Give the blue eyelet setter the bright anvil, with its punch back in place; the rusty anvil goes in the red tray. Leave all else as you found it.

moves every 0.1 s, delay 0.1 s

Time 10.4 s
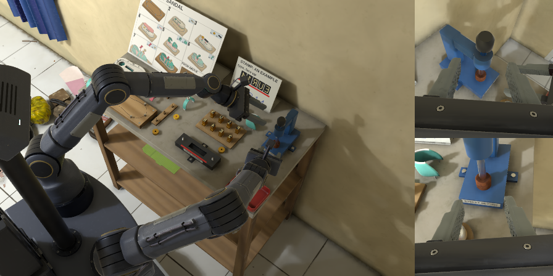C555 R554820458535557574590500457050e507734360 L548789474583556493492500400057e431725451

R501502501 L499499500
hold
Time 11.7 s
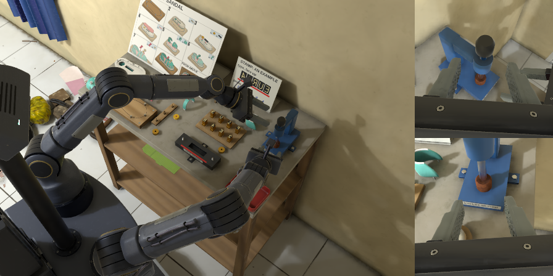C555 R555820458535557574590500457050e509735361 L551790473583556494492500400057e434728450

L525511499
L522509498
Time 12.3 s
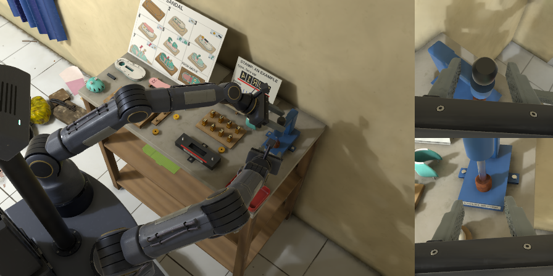C555 R555820458535557574590500457050e509735361 L564796472582556494492500400057e445742448

hold
L499498500500500500460
L499499500500500500460
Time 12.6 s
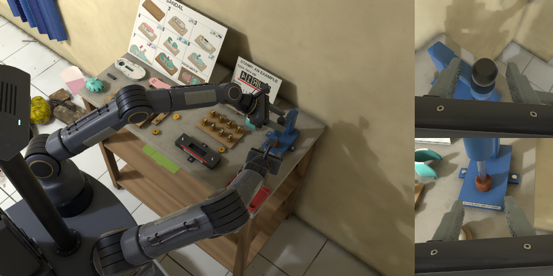C555 R555820458535557574590500457050e509735361 L564796472583556494493500400057e445742448

L498499499500500500460
L498499500
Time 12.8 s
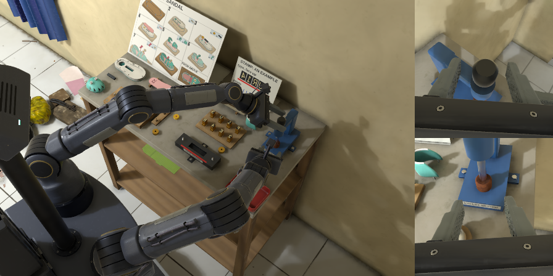C555 R555820458535557574590500457050e509735361 L565796472582556494492500400057e446743447

L498498500500500500460
L498499500500500500462
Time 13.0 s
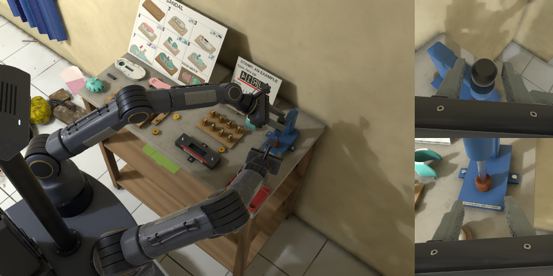C555 R555820458535557574590500457050e509735361 L564796472583556494493500400038e445742447

hold
hold
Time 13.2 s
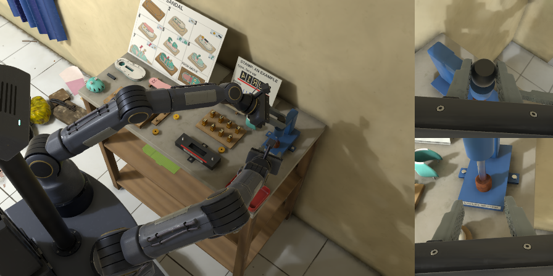C555 R555820458535557574590500457050e509735361 L564796472582556494493500400029e445742447

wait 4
L499495500
L499489500
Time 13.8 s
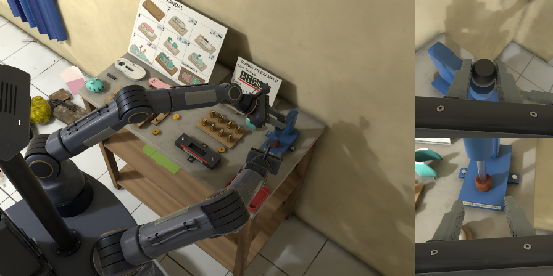C555 R555820458535557574590500457050e509735361 L564796472582556494493500400029e445742447

L498479500
L498472500
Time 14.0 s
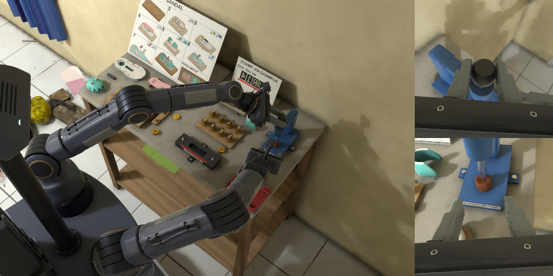C555 R555820458535557574590500457050e509735361 L565794472582556494492500400029e445742447

R501501504 L498468500
R503505510 L499469500
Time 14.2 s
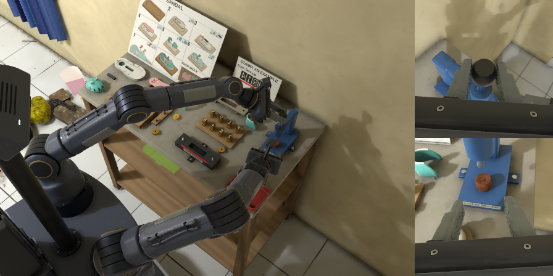C555 R555820458535557574590500457050e509735361 L564788472582556494492500400029e445741446

R507511519 L499477500
R511515526 L498485501
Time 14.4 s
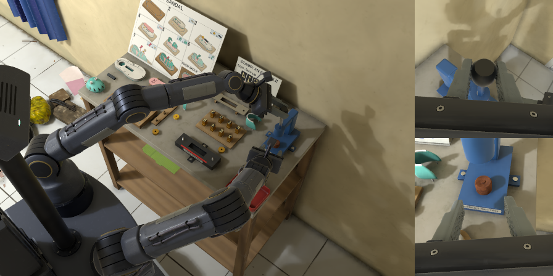C555 R556822461535557574591500457050e509737362 L564781472582556494493500400029e444739445

R511514526 L498492501
R509511522 L498496500
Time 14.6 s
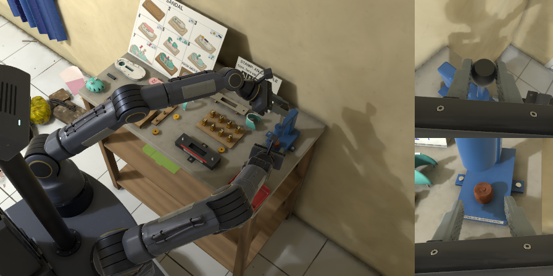C555 R559826467535557574591500458050e512742367 L564779472582556494492500400029e444739445

R507507517
R504504513
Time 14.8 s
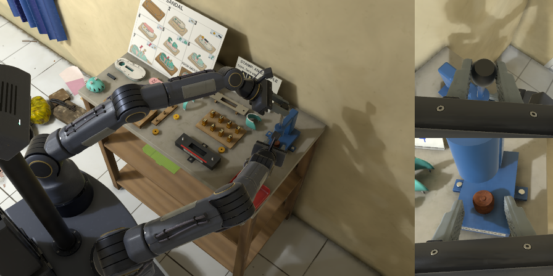C555 R561828471535557574591500458050e513746370 L564779472582556494492500400029e444739445

R501501507
hold
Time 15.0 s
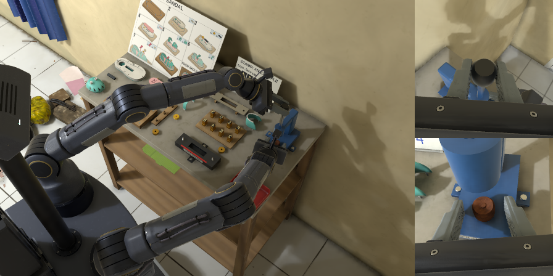C555 R562829474535557574591500458050e514749372 L564779472582556494492500400029e444739445

hold
R499498499500500500460
R499499500500500500460
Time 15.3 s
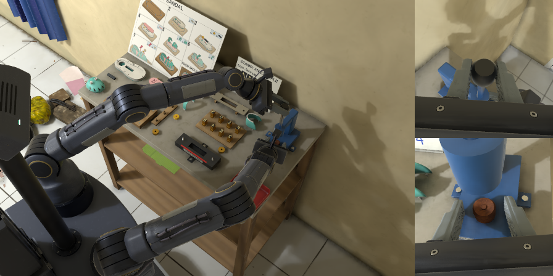C555 R562829474535557574591500457050e514749373 L564779472582556494492500400029e444739445

R499499500500500500460
hold
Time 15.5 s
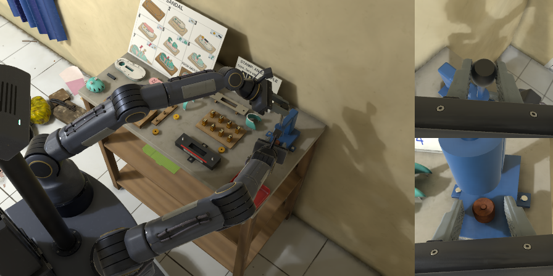C555 R563829474535557574591500457050e514750372 L564779472582556494493500400029e444739445

R499499500500500500461
hold
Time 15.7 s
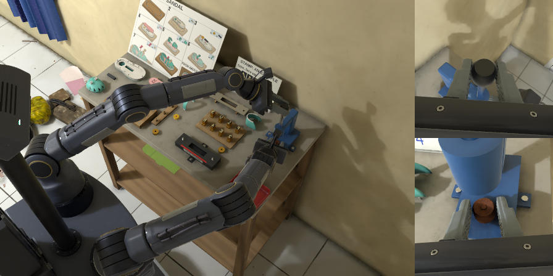C555 R562829474535557574591500458028e514750372 L564779472582556494493500400029e444739445

hold
hold
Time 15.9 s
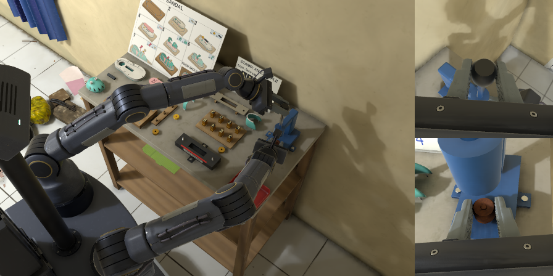C555 R563829474535557574591500458027e514750372 L564779472582556494493500400029e444739445

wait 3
R498494500
R498489499
R497484498
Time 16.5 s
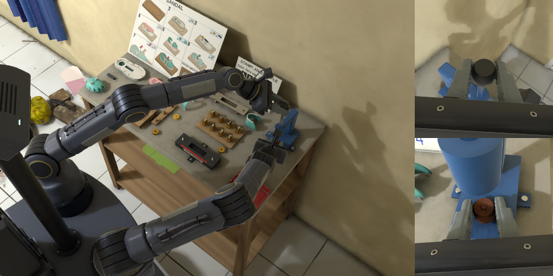C555 R562829474535558574591500458027e514750372 L564779472582556494493500400029e444739445

R496485494500501500500
R491488485500502500500
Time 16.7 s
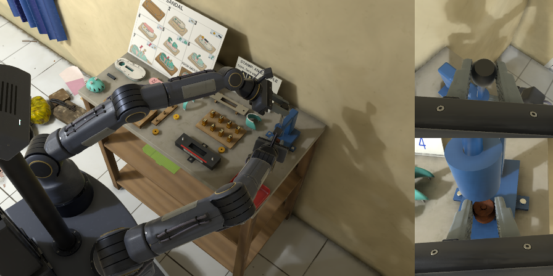C555 R562826474535557574591500458027e514748371 L564779472582556494493500400029e444739445

R486490477500502500500
R480493466500503500500
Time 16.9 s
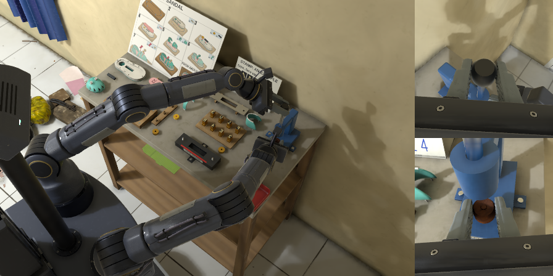C555 R561823471536557574590500456027e512743370 L564779472582556494492500400029e444739445

R476495459500504500500e480468490
R473496454500504500500
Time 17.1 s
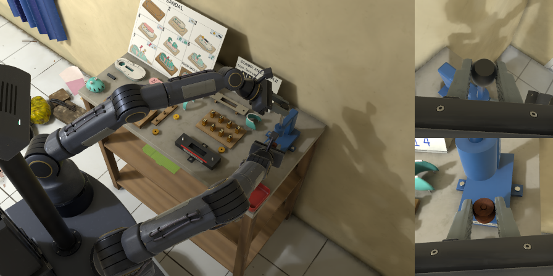C555 R557822464537557573589500455027e508736369 L564779472582556494492500400029e444739445

R472497453500504500500
R471497453500504500500
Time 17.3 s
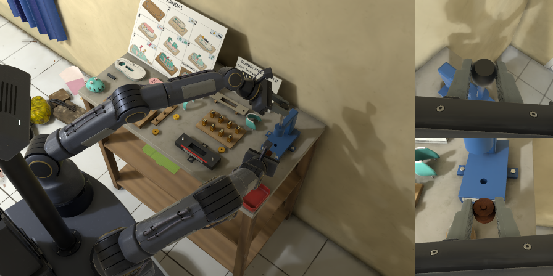C555 R552821455539557572588500452027e503730366 L564779472582556494492500400029e444739445

R470497455499505500500
R472498459499505500500
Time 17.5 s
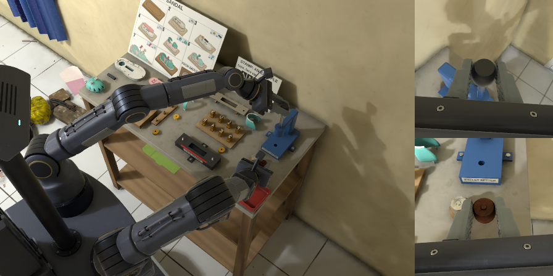C555 R546821444542557571586501449027e499724363 L564779472582556494492500400029e444739445

R474498465500504500500
R481498474
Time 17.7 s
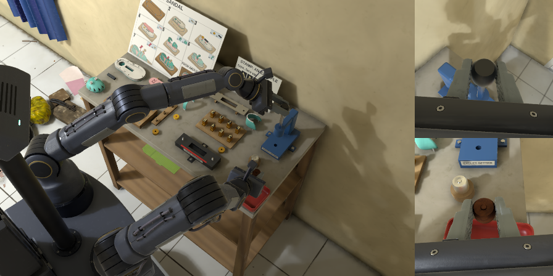C555 R540820435544557569584500446027e494719360 L564779472582556494492500400029e444739445

R488498484500501500500
R494499493
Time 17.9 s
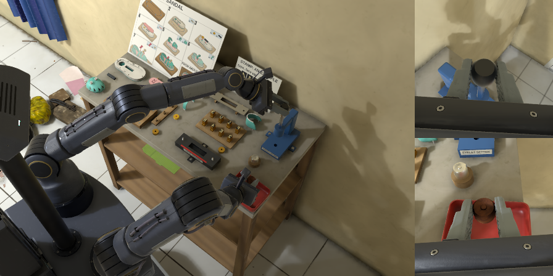C555 R536820429546557568583501444027e491717357 L564779472582556494492500400029e444739445

hold
hold
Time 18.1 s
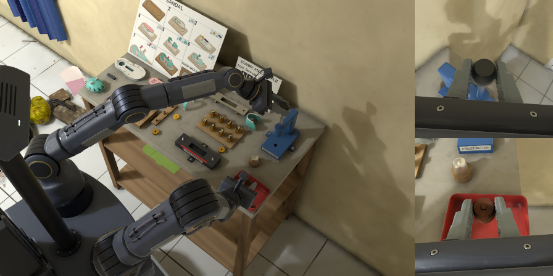C555 R535820427546557568583501444027e491716356 L564779472582556494493500400029e444739445

hold
hold
R498505500500500499500e507505502
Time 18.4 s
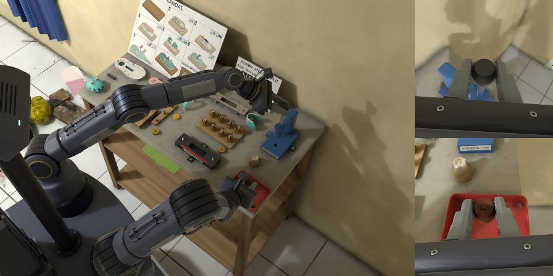C555 R535820428546557568583501444027e491716356 L564779472582556494493500400029e444739445

R498511500
R499518500
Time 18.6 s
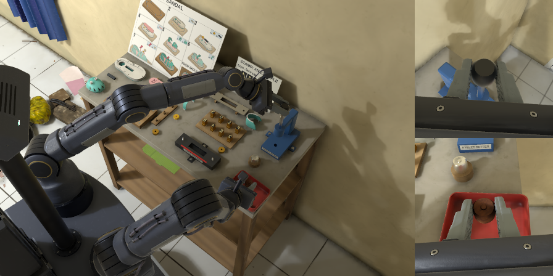C555 R535822428546557568583500444027e492717357 L564779472582556494493500400029e444739445

R499521500
R499518500
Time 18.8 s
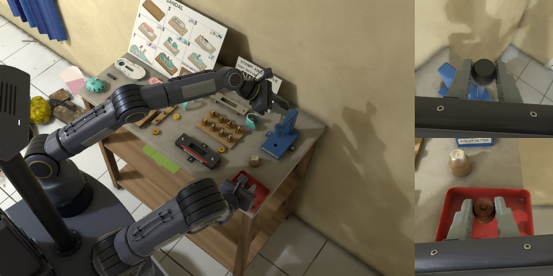C555 R535826428546557568583500444027e495719359 L564779472582556494493500400029e444739445

R499512500500500500519
hold
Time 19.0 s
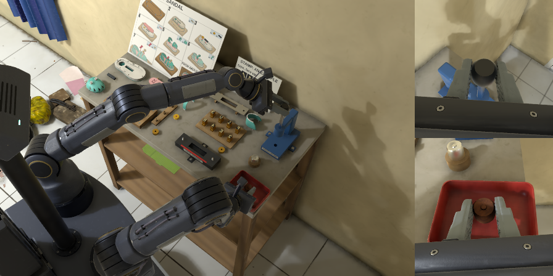C555 R535830428546557568583500444027e498722361 L564779472582556494493500400029e444739445

hold
hold
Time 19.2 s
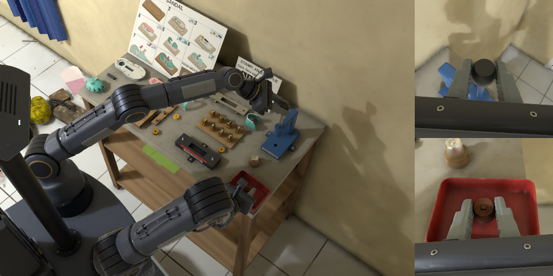C555 R535831428546557568583500444027e499723362 L564779472582556494493500400029e444739445

R499499500
hold
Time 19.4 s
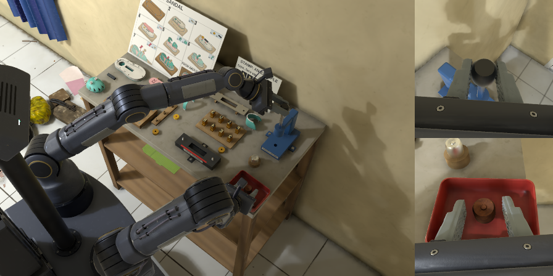C555 R535831428546557568583500444046e499723362 L564779472582556494493500400029e444739445

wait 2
R498494500
R498489501
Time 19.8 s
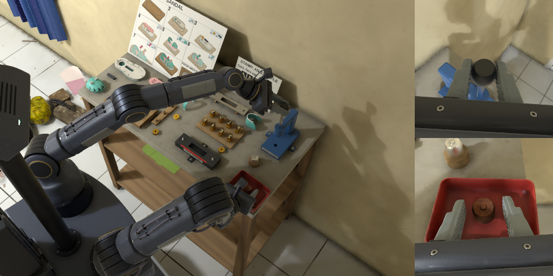C555 R535831428546557568583500444046e499723362 L564779472582556494493500400029e444739445

R500481508
R501479516500499500500
